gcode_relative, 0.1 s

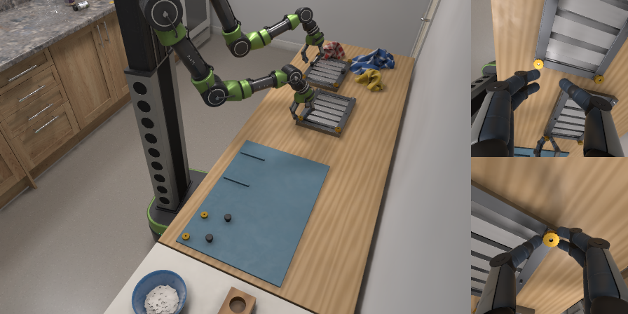R 550 105 908, 0 0 -100, -92 -40 0, 22, tips 0 -20 145, 12 20 147, -12 19 147. L 541 477 997, 0 -1 -100, 100 -4 0, 30, tips 0 24 145, 12 -23 146, -12 -23 147. Base. Camera 609 -1236 1904, -19 69 -69, 96 27 0

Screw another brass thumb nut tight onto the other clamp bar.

T1 G91 G1 X-0.2 Y-0.5 Z-0.1 A0.0 B0.0 C-8.0 S20.2
T1 M100 (thumb) 0.0 1.2 -1.0
T1 M100 (index) 0.0 -0.8 -1.1
T1 M100 (middle) 0.0 -0.8 -1.1
T2 G91 G1 X0.0 Y0.0 Z0.0 A0.0 B0.0 C0.0 S29.8
